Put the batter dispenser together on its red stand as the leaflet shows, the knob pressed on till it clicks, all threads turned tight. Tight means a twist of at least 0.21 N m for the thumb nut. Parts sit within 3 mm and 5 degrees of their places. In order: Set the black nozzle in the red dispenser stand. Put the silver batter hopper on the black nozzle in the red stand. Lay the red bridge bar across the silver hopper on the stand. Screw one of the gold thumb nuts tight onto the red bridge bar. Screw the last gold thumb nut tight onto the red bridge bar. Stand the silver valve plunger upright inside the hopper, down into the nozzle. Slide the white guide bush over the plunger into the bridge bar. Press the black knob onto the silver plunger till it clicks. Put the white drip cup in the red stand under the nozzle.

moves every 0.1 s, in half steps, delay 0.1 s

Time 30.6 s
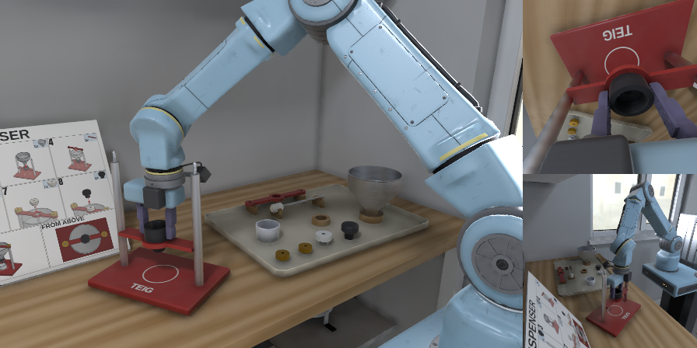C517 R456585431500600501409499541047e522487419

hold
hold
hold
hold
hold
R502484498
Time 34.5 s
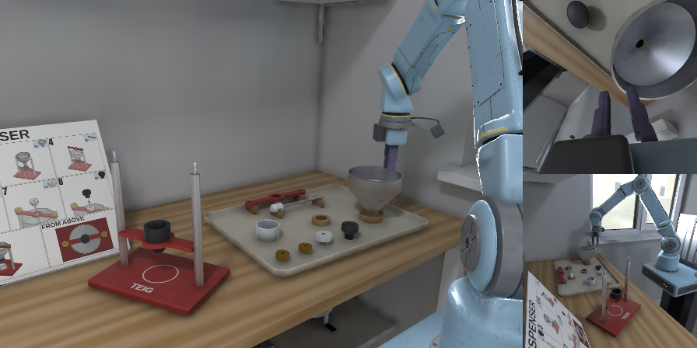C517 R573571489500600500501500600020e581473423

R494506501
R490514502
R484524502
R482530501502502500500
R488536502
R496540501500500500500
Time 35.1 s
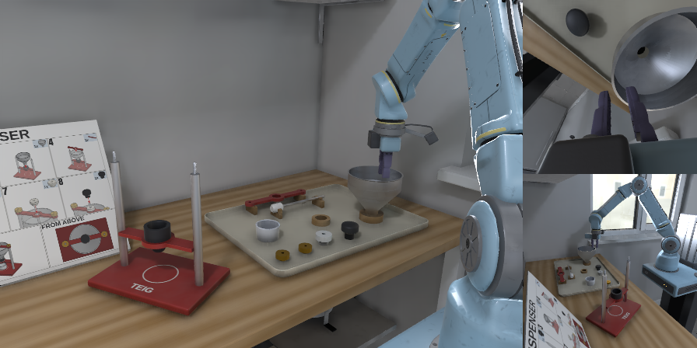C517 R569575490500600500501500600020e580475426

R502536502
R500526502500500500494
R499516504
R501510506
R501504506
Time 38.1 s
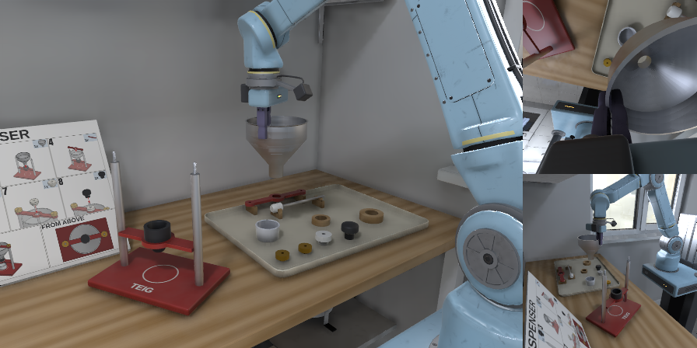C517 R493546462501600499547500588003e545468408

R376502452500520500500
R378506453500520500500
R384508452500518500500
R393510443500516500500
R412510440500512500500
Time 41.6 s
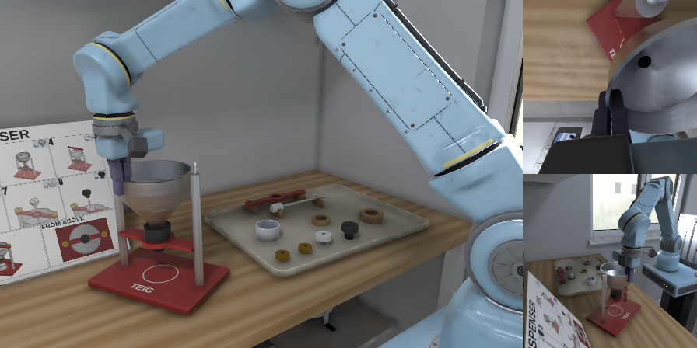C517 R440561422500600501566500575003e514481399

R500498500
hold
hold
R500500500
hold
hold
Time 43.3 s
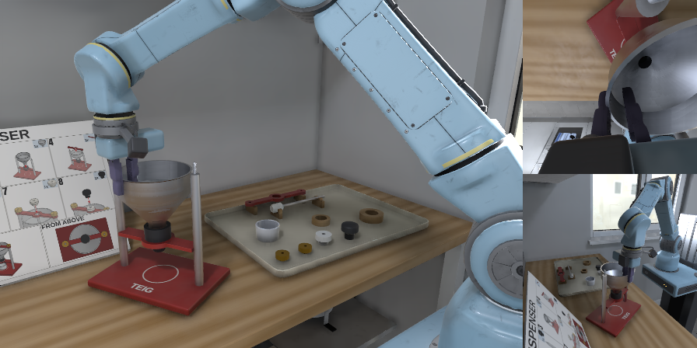C517 R440561422499600500566500575016e514481399

R498462498
R505438509500496500500
R518424525500492500518
R543442559500482500500
R565474587500472500500
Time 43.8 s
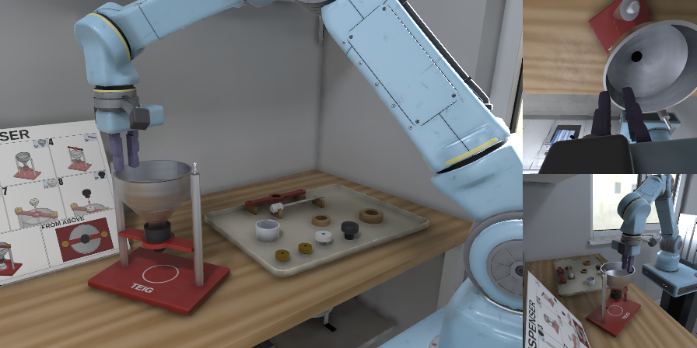C517 R443547425499600500563500578023e520477400

R575496605500468500500
R579508605500466500500
R577522603500466500500
R574536598500468500500
R572544598500468500500
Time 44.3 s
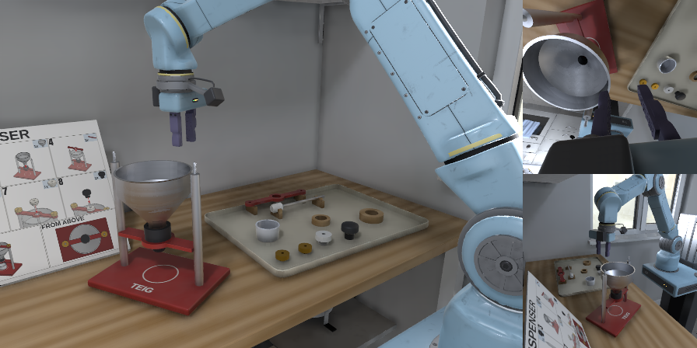C517 R462547450499600500539500592034e530475409

R572548596500468498500
R572550596500468500500
R572550598500468500500
R570550598500470500500
R572552598500468500500
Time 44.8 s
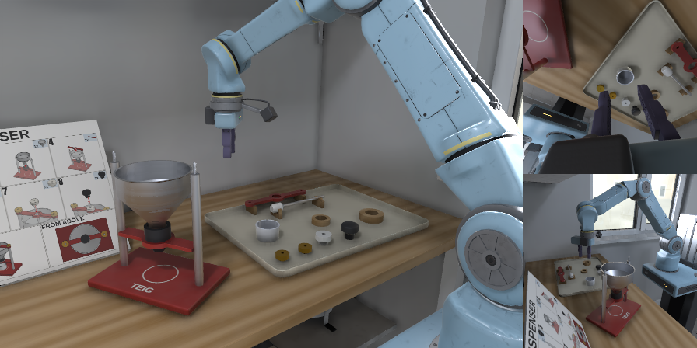C517 R482560477500600500509500600034e539481424

R572548596502468500500
R572548594502468500500
R570550596500468500500
R572550596500468500500
R572550598502468500500
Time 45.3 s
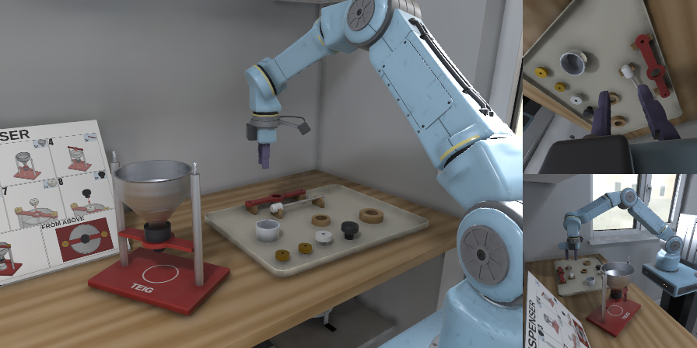C517 R505575506500600500475501597034e549498445

R570548596502468502500
R567548591500470500500
R562544582500472500500
R545532562500480500500
R532522541502486500500
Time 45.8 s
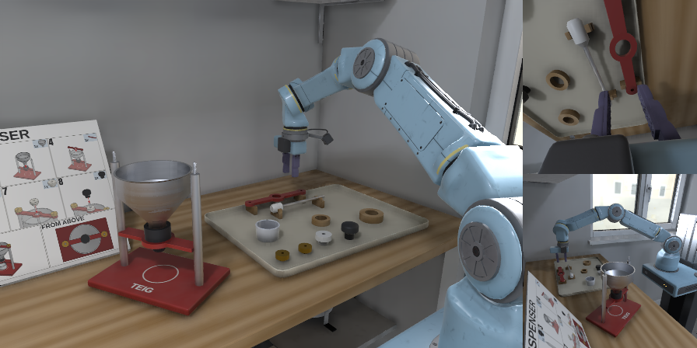C517 R523588530500600500449500586034e555519458

R513510518
hold
R500498502500500500500
hold
hold
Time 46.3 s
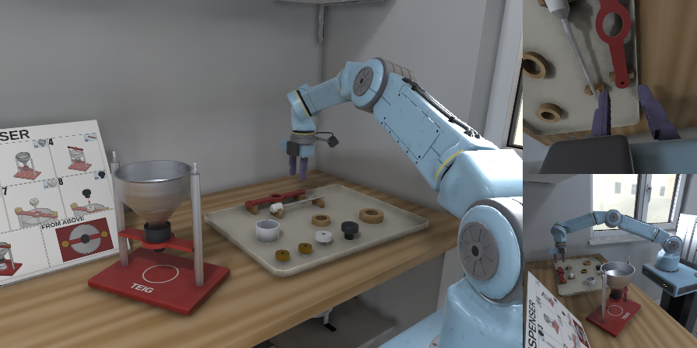C517 R526590533500600500446500584034e556522459

R490514496
R483530493
R475544490
R473550490
R483544493
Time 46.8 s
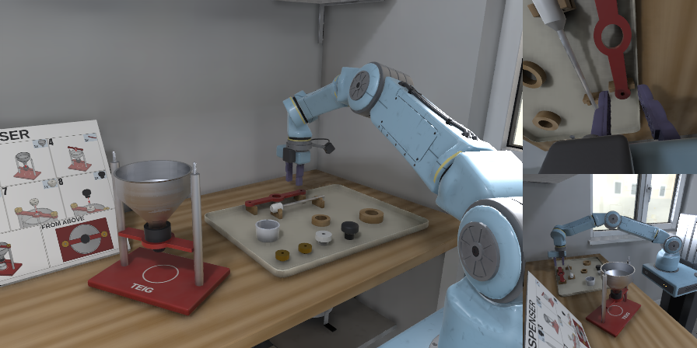C517 R523596532500600500446500584034e554524460

R494532499500500500494
R497518504
R495510505
hold
hold
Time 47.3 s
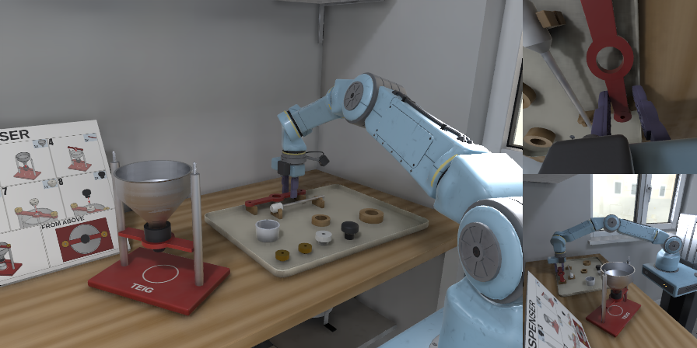C517 R520604532500600500446500584028e552529461

hold
R500500500500500500472
hold
hold
hold
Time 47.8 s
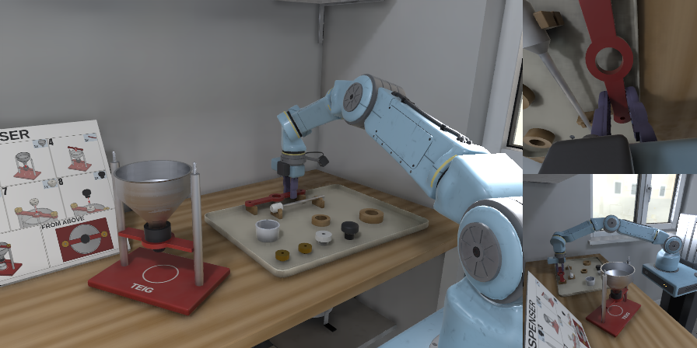C517 R520603532500600500446500584020e552529461

hold
hold
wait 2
R500480500
R497460493500502500500
R485444467500510500500e509438481
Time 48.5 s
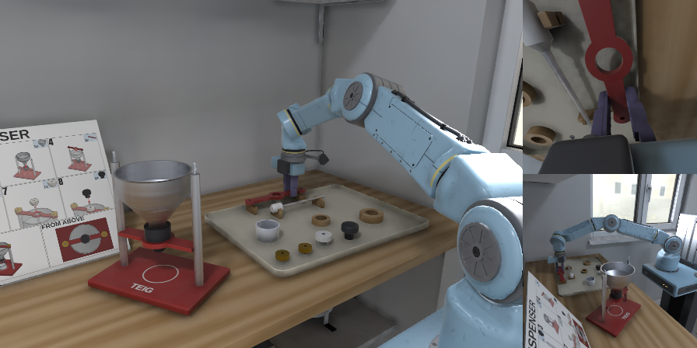C517 R520599532500600500446500584019e552527460

R471440437500518500500
R462434417500524500500
R458432408500528500500
R458434404498528500500
R457432400498528500500
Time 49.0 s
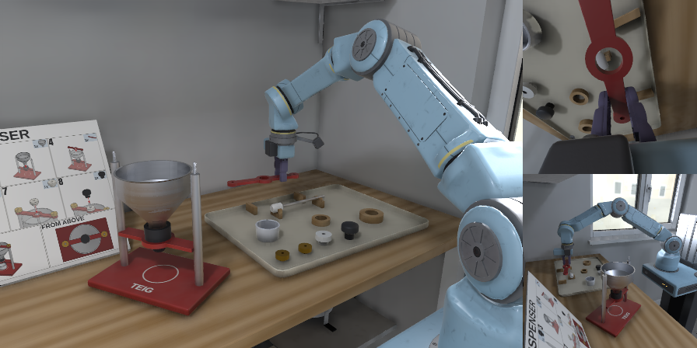C517 R510582510500600500467500594019e552500447

R456432404498528500500
R454432404500528500500
R454432402500528500500
R456434406498528500500
R456434406498528500500
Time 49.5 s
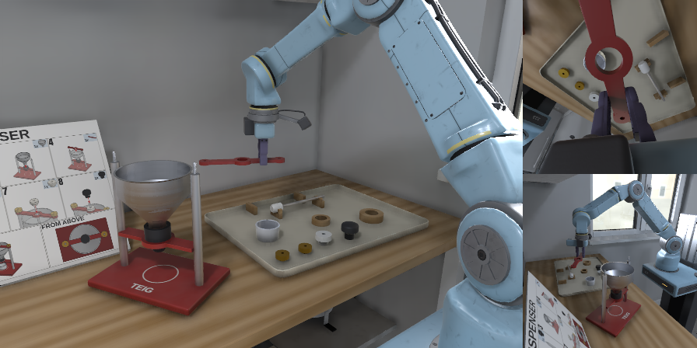C517 R497564484500600500493500600019e547481428

R454432402500528500500
R454434402500528500500
R454440402498530500500
R451454397498528500500
R450468393500528500500
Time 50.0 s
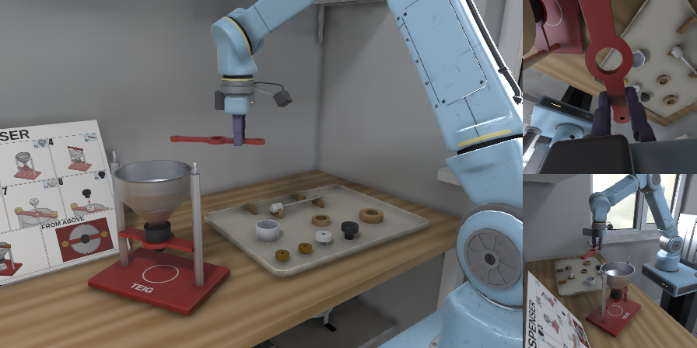C517 R484547456500600500520500598019e544469408

R453484398500528500500
R458494408500524500500
R468502430498518500500
R479504452498512500500
R489504478
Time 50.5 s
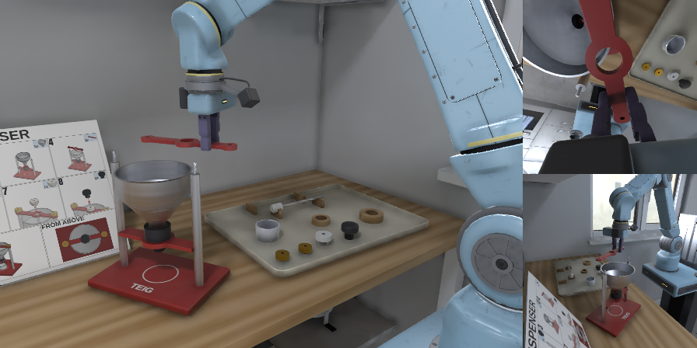C517 R474546435500600500539500592019e541466399

hold
hold
hold
R485500492
R470500483502500500500
R457502477
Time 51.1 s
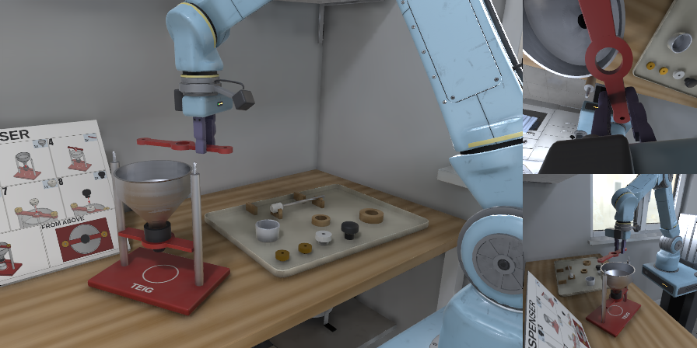C517 R472546433500600499540500592019e540466398

R452502472502502502500
R457504477
R470508483
R485504492
hold
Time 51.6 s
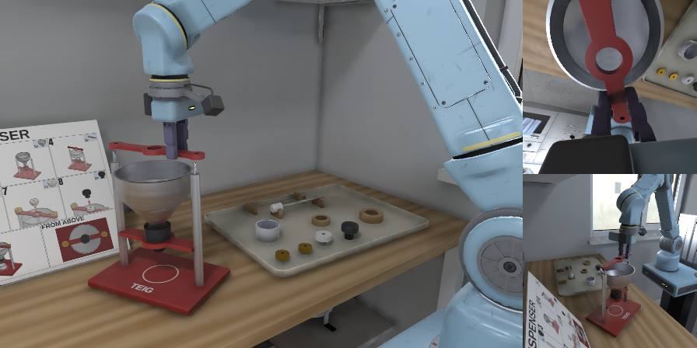C517 R461547427499600501541500591019e532469398

hold
hold
R500502500
R502504500
R502508500
R500510500
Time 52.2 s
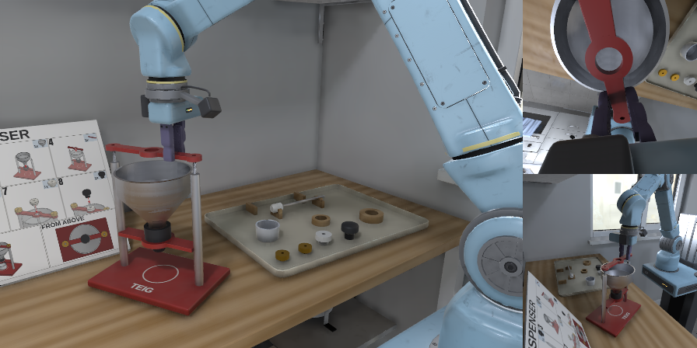C517 R461548427499600501541500591019e532469398

R500510500
R500510500
R500508500
R500508502e503504509
R500510500
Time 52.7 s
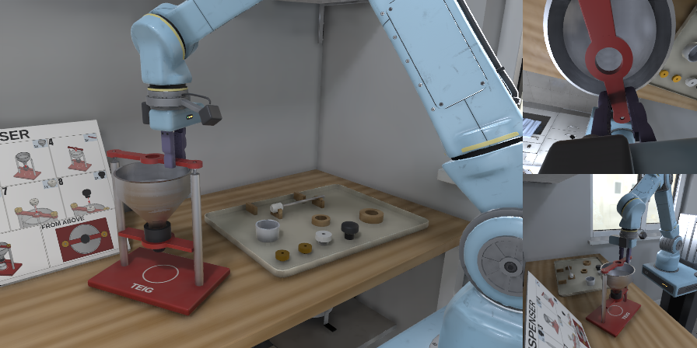C517 R461551427499600501541500591019e532470400

R500510500
R500510498
R500510500
R500508500
R500506500
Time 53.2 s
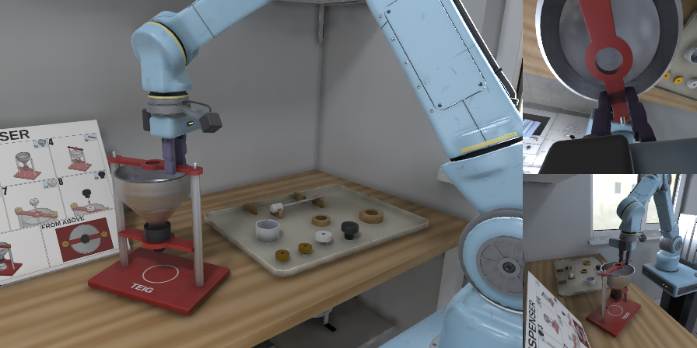C517 R461554427499600501541500591019e531471400

hold
R500500500
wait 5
R500500500500500500510
hold
hold
hold
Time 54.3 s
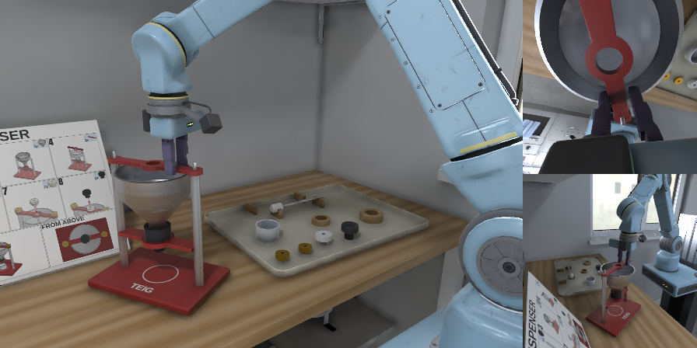C517 R461554427499600501541500591029e531471400

hold
hold
R498484498
R501466496
R510446500500496500500
R527438510500494500513
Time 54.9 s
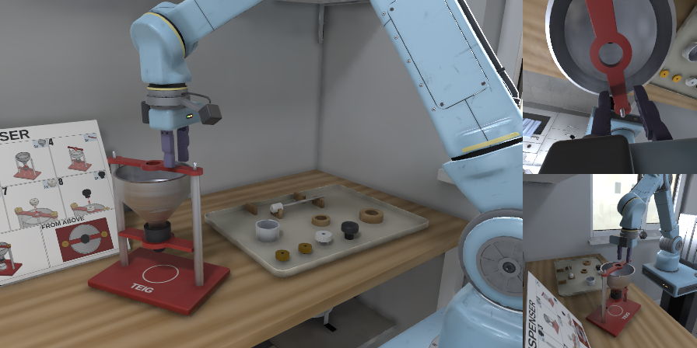C517 R461549426499600501541500591029e532470399

R559466527500488500500
R585508537500480500500
R585550537498478500500
R574578532500478500500
R568594531500478500500
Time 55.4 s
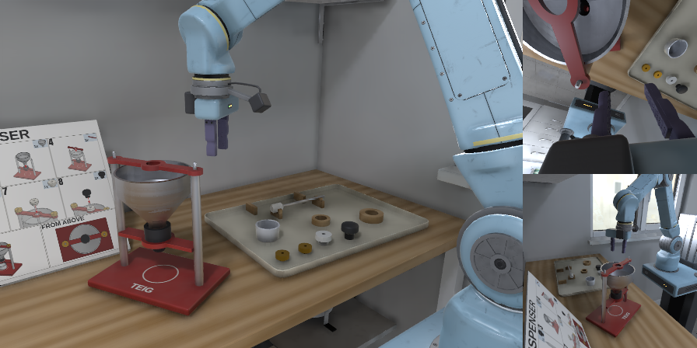C517 R479549434499600500526500597042e544464398

R568592531500480500500
R570592531500480498500
R570592529500478498500
R568592529500478500500
R568592531500480500500
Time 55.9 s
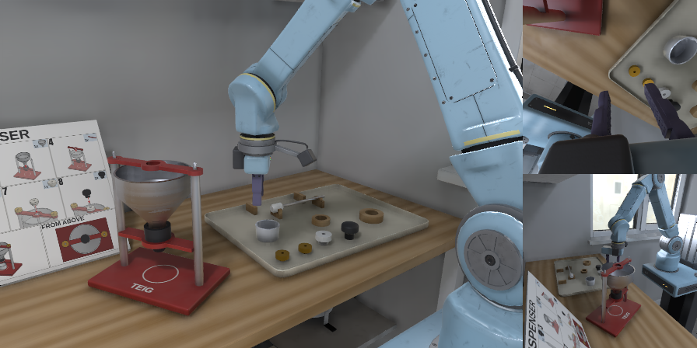C517 R500578443500600500503500600042e547469410

R564586530500482500500
R557574525500484500500
R542554517502488500500
R530538513502490500500
R513518506
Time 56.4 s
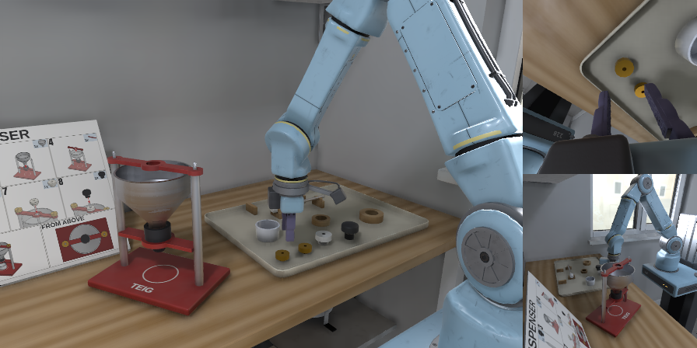C517 R513595448500600500490500600042e548475421

hold
R500500500
hold
R500502500
R494508499
R488518500
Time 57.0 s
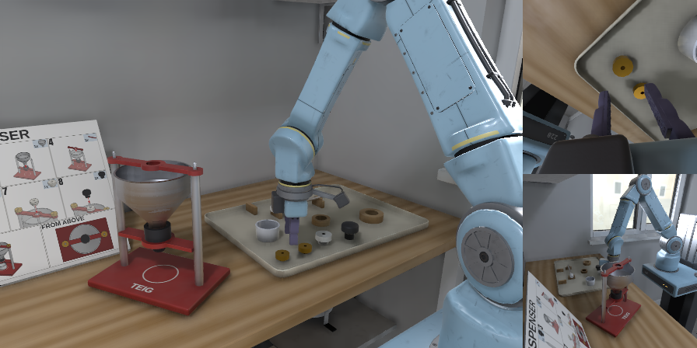C517 R514597449500600500489500599042e548476422

R481530503
R479536503
R485536504
R495532503500500500495
R499522504
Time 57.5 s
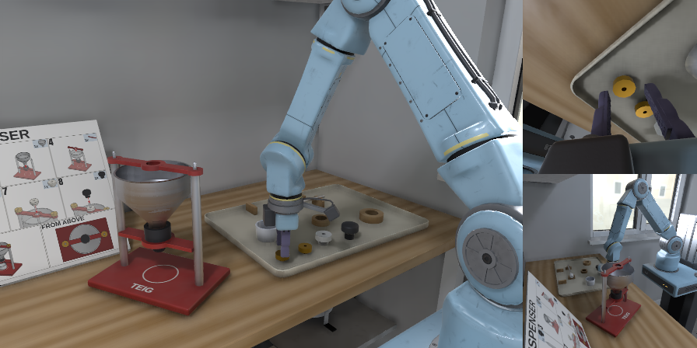C517 R510604449500600500489500599042e542482427

R499510504
R501502504
R502500502
hold
R500500500500500500463
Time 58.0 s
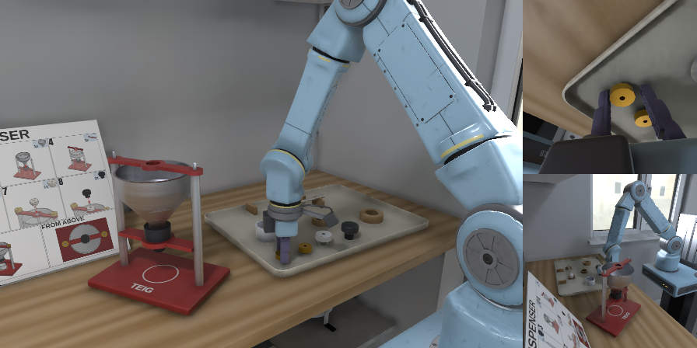C517 R510608450500600500489500599037e540484429

hold
hold
hold
hold
hold
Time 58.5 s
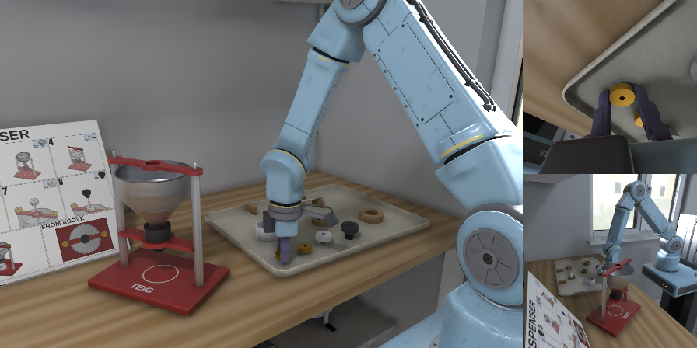C517 R510608450500600500489500599029e540484429

hold
hold
R500482500
R496458497500498500500
R488430488500488500500
R475410476500478500500
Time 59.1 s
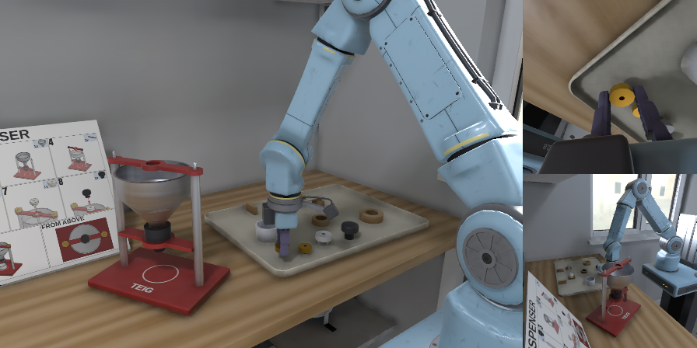C517 R509601450500600500487500599029e543481426

R468396469500472500500
R463386464500468500500
R463384464498466500500
R461384464498466500500
R461386464498464500500
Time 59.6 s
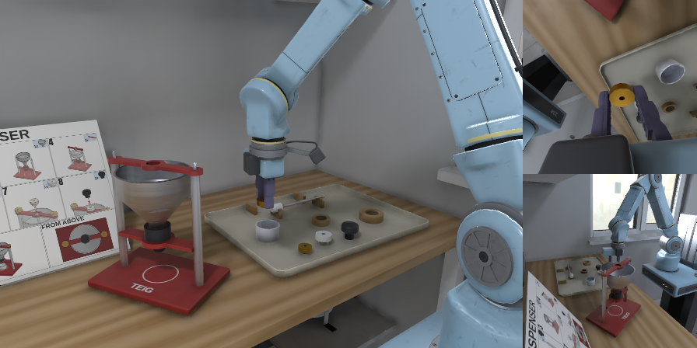C517 R500571441500600500459500591029e552468410

R458390459500464500500
R445404447500462500500
R431418435498460500500
R428450430498462500500
R428478430500466500500
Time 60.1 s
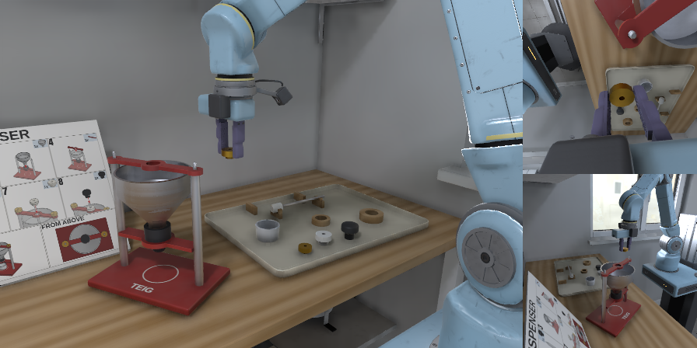C517 R483544425500600500427500569029e553462396

R442496444500474500500
R459504461500484500500
R483504481
R495500495500498502500
hold
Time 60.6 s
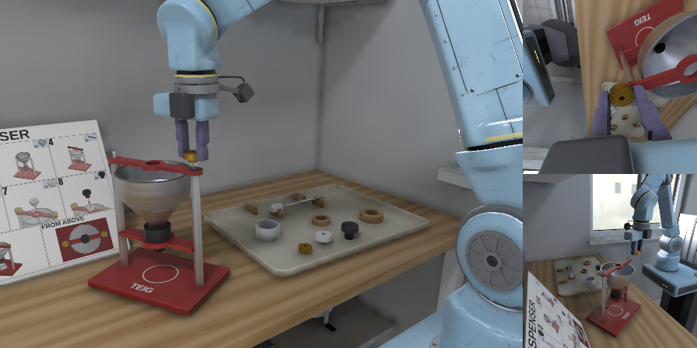C517 R474544416500600500419500558029e547463397

hold
R500504516
R497506532
R496510536
R498512528
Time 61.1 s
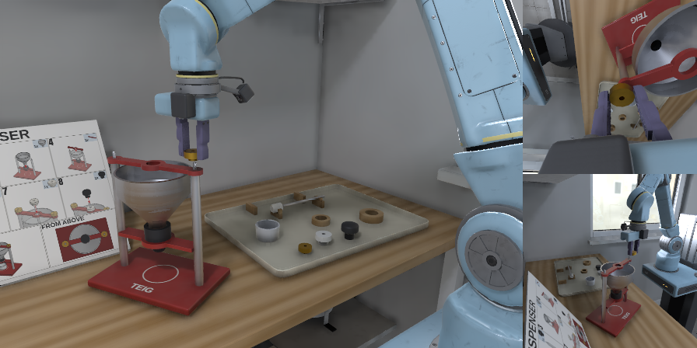C517 R473546421500600500419500558029e546465400

hold
R499502504
hold
R500500500
hold
R500502500500506500500
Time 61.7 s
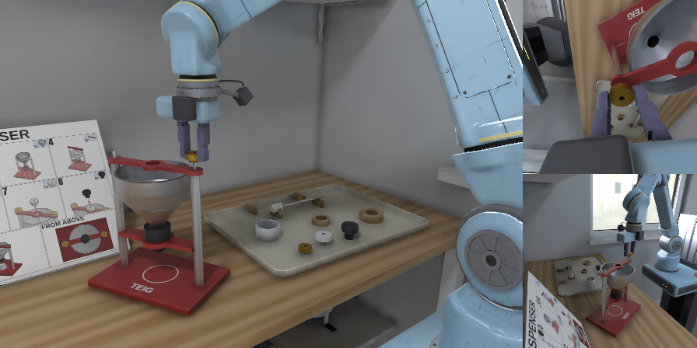C517 R473547423500600500419500558029e546465401

R498504500500512500500
R498506498500518500500
R498506498500522500500
R498508498500526500500
R498508498500530500500
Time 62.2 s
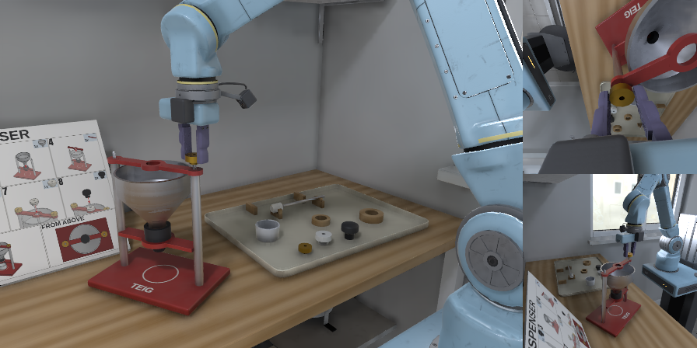C517 R473548423499600500427500568029e545465401

R496506497500536500500
R496506497500542500500
R494502497500550500500
R492502497500564500500
R490504498500582500500
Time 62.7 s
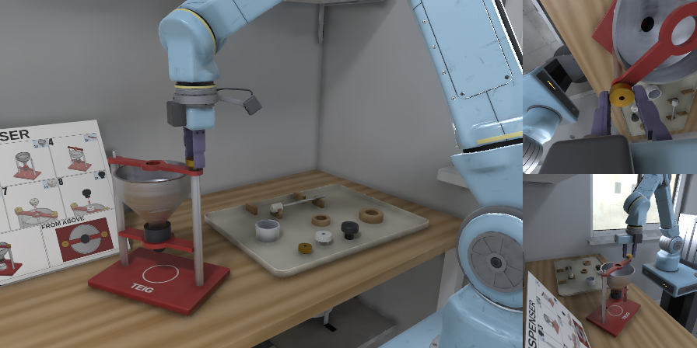C517 R472549422499600500463500593029e543465398

R488504500500596500500e487502494
R486504502500602500500
R487504506500604500500
R487504508500608500500
R488504510500608500500
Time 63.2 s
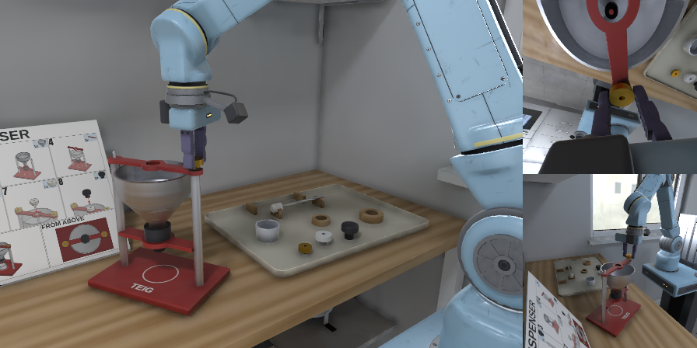C517 R469549422499600500543500590029e540465396

R490504513500608500500
R494504515500608500500
R496504516498610500500
R500504516500608500500
R502504514500606500500
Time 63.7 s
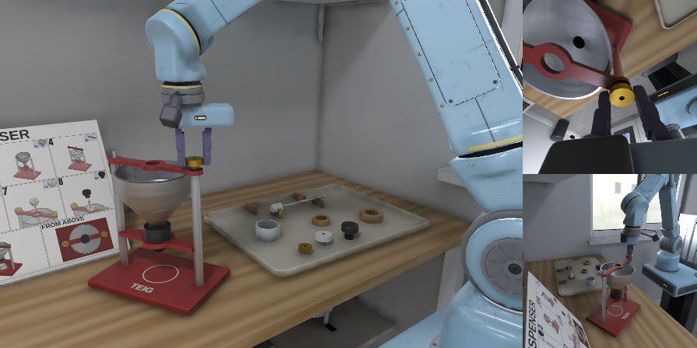C517 R467549424499600500600501509029e535466392

R506504515500608500500
R508504513500610500500
R510504512500610500500
R513504510500608500500
R513504506500608500500
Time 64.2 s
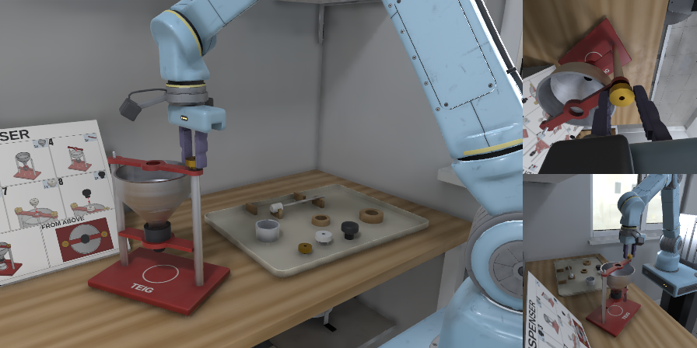C517 R468549428499600501551501414029e532466388

R514504504500606500500
R514504500498606500500
R514504498498604500500
R512504498500590500500e502498490
R509504495500572500500
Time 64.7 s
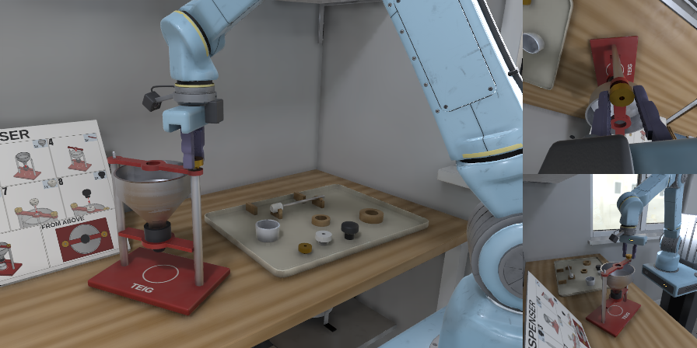C517 R472549428499600500457500410029e532465383

R505504497500540500500
R502504498500514498500
hold
hold
R500500500500500500500
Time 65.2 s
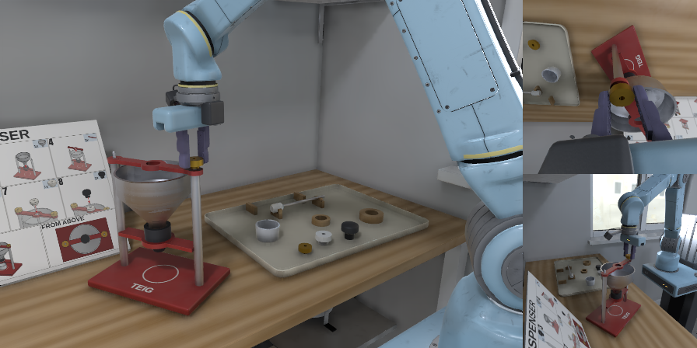C517 R473549428499600500435500424029e532465382

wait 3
R500500500500500500510
R500500500500500500508
hold
hold
R500500500500498500500
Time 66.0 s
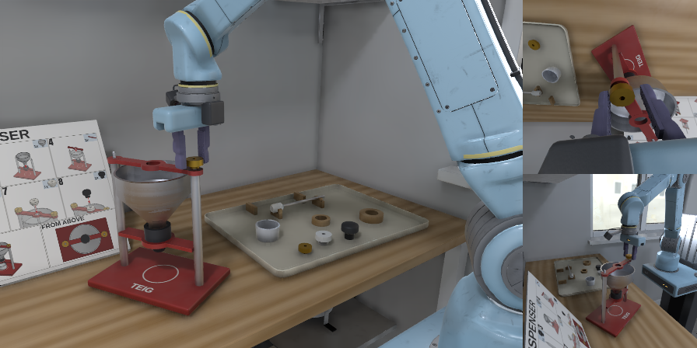C517 R473549428500600500435500424037e532465382

R497500504500476500500
R497502508500446500500
R493502509500420500500
R487500506500402502500
R484500502500392500500
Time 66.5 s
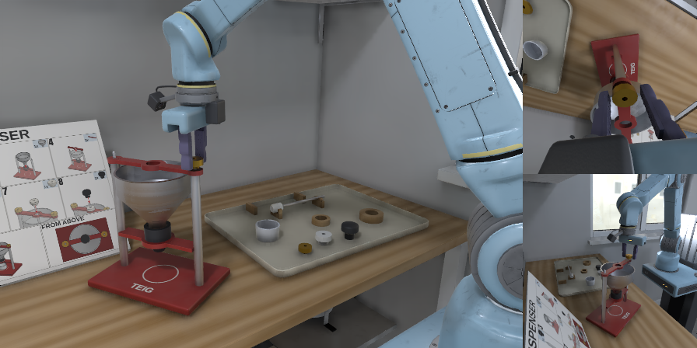C517 R471549429499600500476500403037e532465385

R484500498500392500500
R484500496500390500500
R487500492500392500500
R488502488500392500500
R490500486500390500500
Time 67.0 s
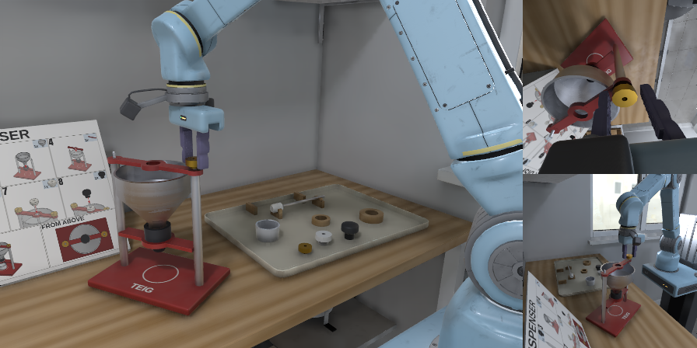C517 R467549428499600500571501430037e532466390

R494500487500392500500
R496500485500394500500
R500500484502392500500
R504500484500392500500
R506500485500390500500
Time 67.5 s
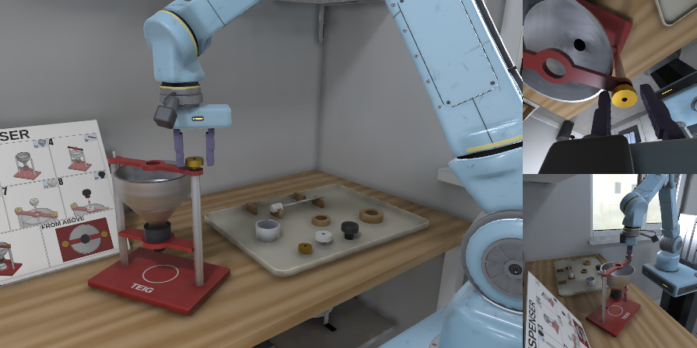C517 R466549424499600500597500525037e535466393

R508500487500392500500
R512500490500392502500
R515500492500392502500e524496518
R515500494502394500500
R515500496502394500500
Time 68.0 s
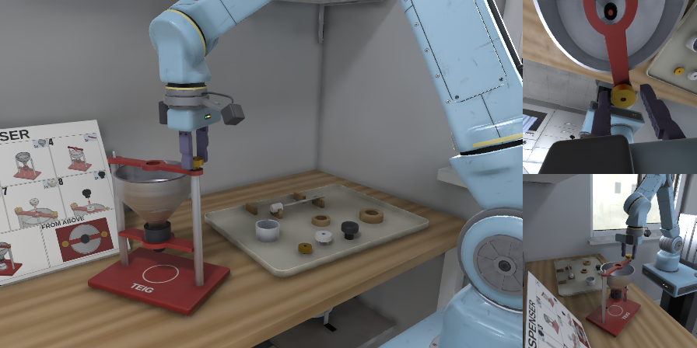C517 R470549421499600500518500598037e541465397

R514500500500396500500
R515500506500396500500
R515500506500396500500
R513500508500398500500
R510500512500398500500
